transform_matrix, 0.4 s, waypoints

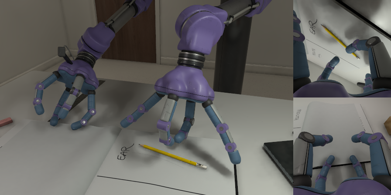R 926 -151 55, 81 23 -54, -17 -79 -59, 80, tips 0 -50 179, 50 0 179, 0 50 179, -50 0 179. L 853 174 52, 44 3 -90, -89 -8 -44, 32, tips 0 27 162, 140 0 163, 0 -25 162, -140 0 163. Camera 1275 425 430, -70 -54 -46, -59 81 -4
right matrix: 0.560 -0.173 0.810 0.926 -0.573 -0.787 0.229 -0.151 0.598 -0.593 -0.540 0.055; gripper: 0.080; thumb: 0.000 -0.050 0.179; index: 0.050 0.000 0.179; middle: 0.000 0.050 0.179; ring: -0.050 0.000 0.179
left matrix: 0.086 -0.892 0.443 0.853 -0.996 -0.079 0.033 0.174 0.005 -0.444 -0.896 0.052; gripper: 0.032; thumb: 0.000 0.027 0.162; index: 0.140 0.000 0.163; middle: 0.000 -0.025 0.162; ring: -0.140 0.000 0.163

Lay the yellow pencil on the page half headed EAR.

right matrix: 0.561 -0.171 0.810 0.914 -0.574 -0.785 0.233 -0.154 0.596 -0.596 -0.539 0.079; gripper: 0.094; index: 0.049 0.000 0.179; middle: -0.006 0.065 0.181; ring: -0.051 0.000 0.179
left matrix: 0.082 -0.847 0.525 0.836 -0.995 -0.099 -0.004 0.181 0.055 -0.522 -0.851 0.101; gripper: 0.044; thumb: 0.000 0.032 0.163; index: 0.144 0.000 0.159; middle: 0.000 -0.032 0.163; ring: -0.145 0.000 0.159
